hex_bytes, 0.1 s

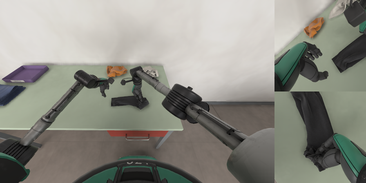R 22 546 399, 43 70 -57, -42 71 56, 0, tips 15 34 124, 21 49 125, 3 49 126, -12 47 121, -28 84 110. L -206 451 400, 0 100 -1, 0 -1 -100, 52, tips 15 -13 124, 21 -80 125, 4 -81 125, -13 -81 121, -28 -83 110. Base. Head 0 46. Camera 1389, 0 75 66, 100 0 0

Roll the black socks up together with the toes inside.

80280B7F075D8017FEFFF7F379184F80E86983D7EE85C81D7ED841814800800800800800800800800800745800800800800800800800800800800800800800800800800800800800800
